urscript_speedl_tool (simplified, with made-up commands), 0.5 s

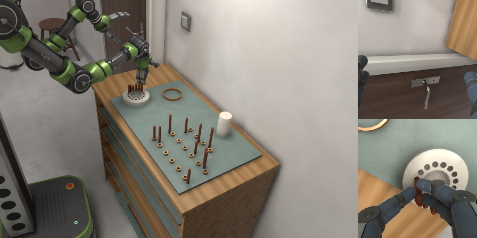R -130 857 1352, -4 100 -4, -32 -5 -94, 3, tips 0 -10 146, 12 8 146, -12 11 147. L -255 664 1554, 77 38 52, -31 93 -22, 126, tips 0 75 145, 12 -74 147, -12 -74 147. Base. Camera 1825, 4 63 78, 100 -6 0

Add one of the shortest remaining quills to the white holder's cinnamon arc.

right: speedl(in_tool([0.002, 0.001, 0.012, 0.00, 0.00, 0.00]), a=5)
right: rq_move(248)
right: set_thumb([0.000, -0.006, 0.002])
right: set_index([0.000, 0.002, 0.002])
right: set_middle([0.000, 0.009, 0.002])
left: speedl(in_tool([0.000, 0.000, 0.000, 0.00, 0.00, 0.00]), a=5)
left: rq_move(0)
left: set_thumb([0.000, 0.000, 0.000])
left: set_index([0.000, 0.000, 0.000])
left: set_middle([0.000, 0.000, 0.000])
set_base([0.000, 0.000, 0.000])
